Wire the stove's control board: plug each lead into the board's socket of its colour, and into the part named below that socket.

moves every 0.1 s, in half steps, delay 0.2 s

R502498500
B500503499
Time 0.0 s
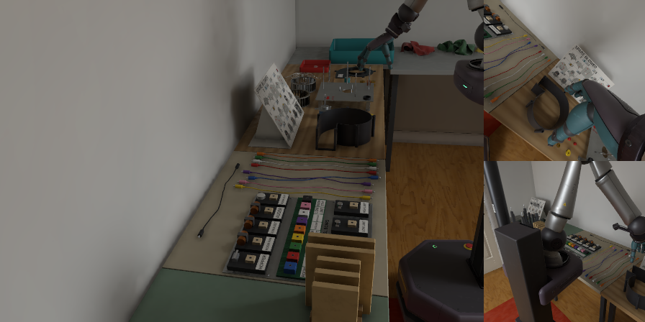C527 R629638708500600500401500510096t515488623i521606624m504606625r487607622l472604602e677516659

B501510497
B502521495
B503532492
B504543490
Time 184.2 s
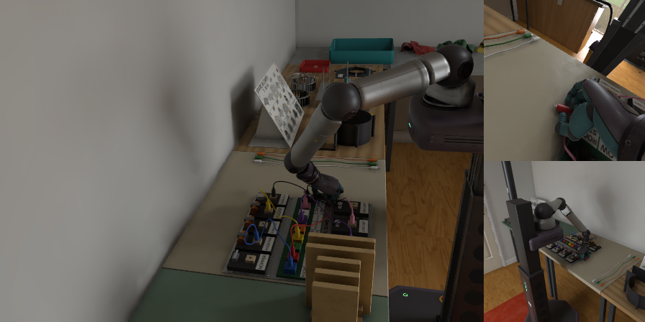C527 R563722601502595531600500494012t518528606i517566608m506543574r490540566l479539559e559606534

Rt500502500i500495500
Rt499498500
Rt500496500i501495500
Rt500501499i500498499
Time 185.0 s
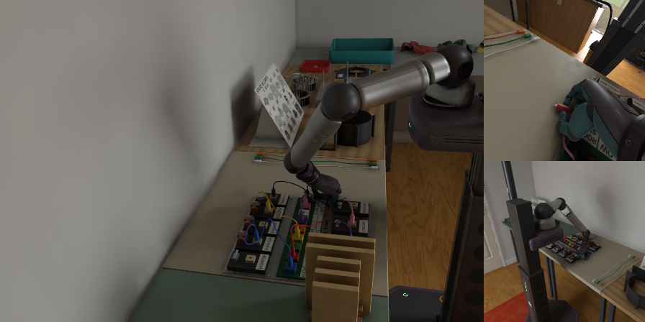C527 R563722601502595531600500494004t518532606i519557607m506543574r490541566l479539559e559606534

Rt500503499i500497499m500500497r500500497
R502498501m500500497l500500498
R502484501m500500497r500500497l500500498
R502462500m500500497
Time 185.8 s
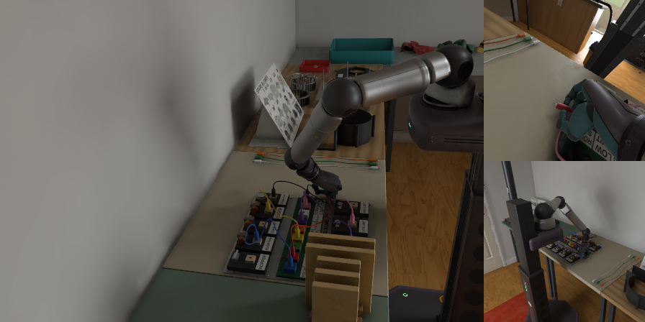C527 R563717601501595531600500494002t518534606i518558608m506544566r490540559l479540554e559602532

R501368487469520506500t500504498i501495498r499501499
R500352477461526508500
R500342461453530512500m500500499r500501498l500501499
R501336440450532515500t500505497i501494497r500501498
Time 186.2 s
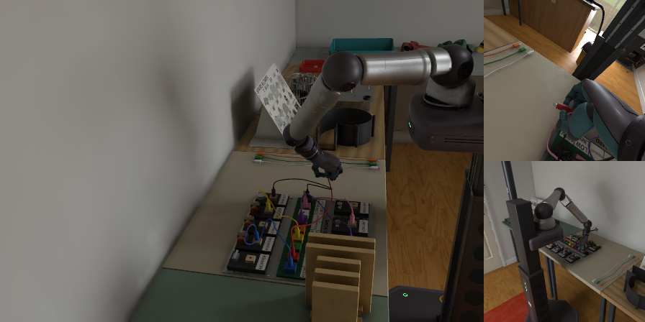C527 R563698599501598522599502487003t518534606i518558608m506545565r490541559l479541553e559583535

R500348411449534517500t501506497i501493497m500500498l500501499
R498372381449536519500t501507497l500500499
R495408353450540521500i502492496
R494444332452542523500t501508497
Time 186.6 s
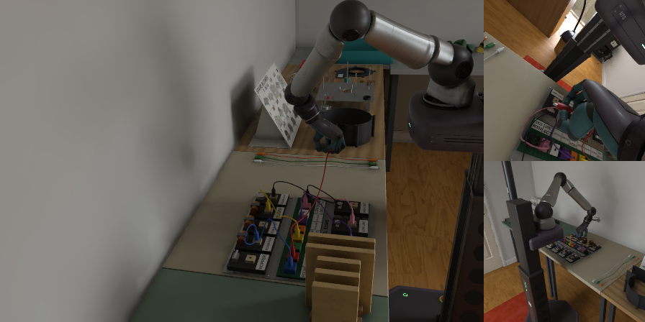C527 R563671589494600494595504468002t518534606i518558608m506545564r490543557l478542552e567554544

R494476322455542524500
R492498316458542523500r500501499
R490514317463544524500e523484484
R490522317466546521500e510498475
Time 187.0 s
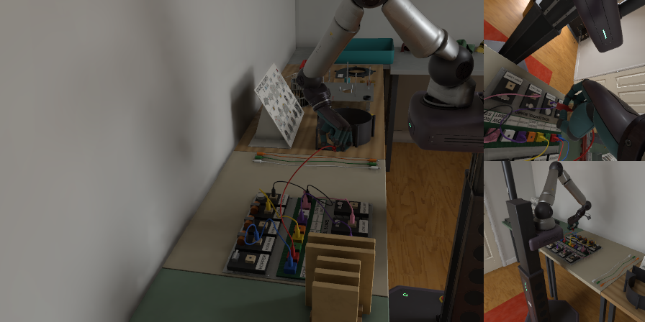C527 R561658560476592470584504445002t518534606i519557608m506545563r490543556l478542551e579538546

R491536321468546521500e493518465
R491554327472546520500e474544455
R491580343476544519500e453580444
R492606364479544516500e436616436
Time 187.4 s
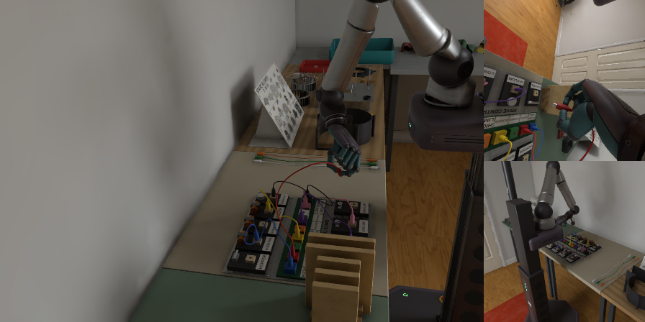C527 R557661528455580461566500425002t518534606i520557608m506545563r490543556l478542551e582536542

R496624394481540515500e428646436
R500632426483540513500e430666444
R503628454485536512500
R506620474488532511500
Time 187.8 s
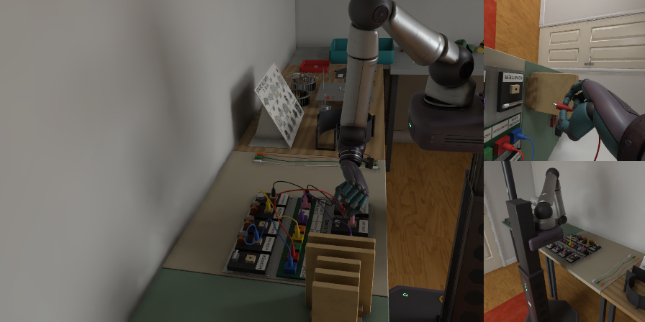C527 R554676503438570465545495411002t518534606i520557608m506545563r490543556l478542551e572552532

R507606486492524510500
R507590494495514505500
R504564499
R504536501t501505498i500494497
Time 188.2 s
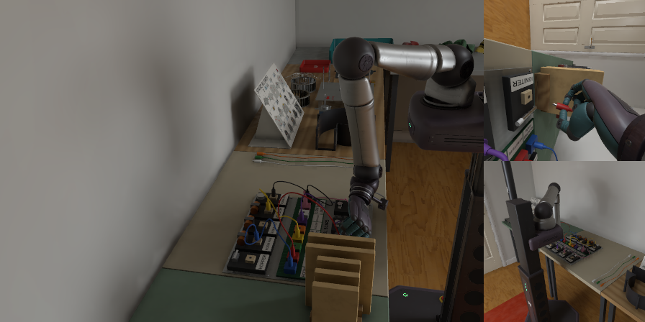C527 R554697496427563473527490404002t518534606i520557608m506545563r490543556l478542551e564579526

Rt501503498i500496498
Rm500500501r500499501l501500501
R502498500m500500502
Ri500496498r500499502
